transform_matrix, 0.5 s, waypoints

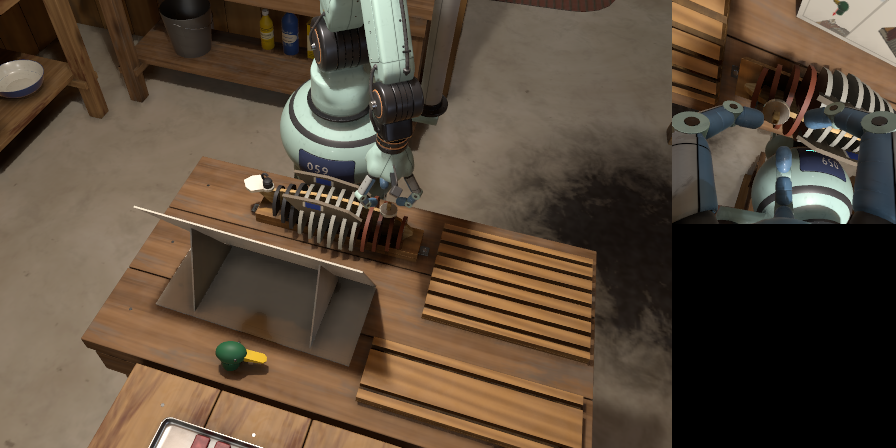R 278 186 1013, 1 1 -100, -17 -99 -1, 45, tips 0 -31 133, 26 15 133, -27 15 133. Base. Camera 1059 305 1882, -61 -17 -77, -30 95 2
matrix: 0.986 -0.167 0.007 0.278 -0.167 -0.986 0.012 0.186 0.005 -0.013 -1.000 1.013; gripper: 0.045; thumb: 0.000 -0.031 0.133; index: 0.026 0.015 0.133; middle: -0.027 0.015 0.133
base: 0.000 0.000 0.000

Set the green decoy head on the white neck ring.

matrix: 0.993 -0.120 0.007 0.413 -0.120 -0.993 0.004 0.111 0.006 -0.005 -1.000 1.128; gripper: 0.061; thumb: 0.000 -0.038 0.140; index: 0.033 0.019 0.140; middle: -0.033 0.019 0.140
